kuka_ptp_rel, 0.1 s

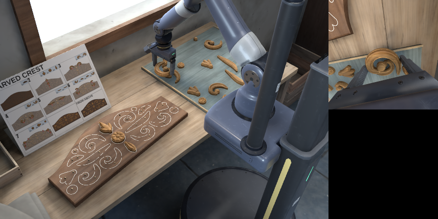R joints -2 56 81 -1 43 -95, 554 16 83, 0 -1 -100, 99 13 0, 94. Torso joints 572. Base. Camera -441 916 1136, 53 -48 -70, -67 -74 0

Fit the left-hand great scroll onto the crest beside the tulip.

PTP_REL {A1 -3.32, A2 -0.26, A3 0.55, A4 0.18, A5 -0.17, A6 7.07}
GRIP(84.8)
